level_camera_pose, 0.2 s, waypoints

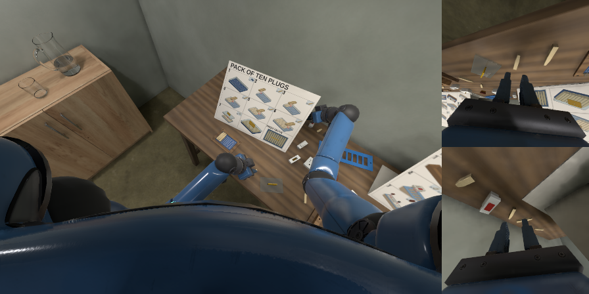R 444 715 525, -19 81 56, -95 0 -32, 29. L 139 729 248, 54 82 20, -34 0 94, 22. Base. Camera 789, 0 90 44, 100 0 0
R611679381481581556405500468029 L535682312554582520466500594022 B500500500

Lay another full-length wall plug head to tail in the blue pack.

L538687313554582519467500594022
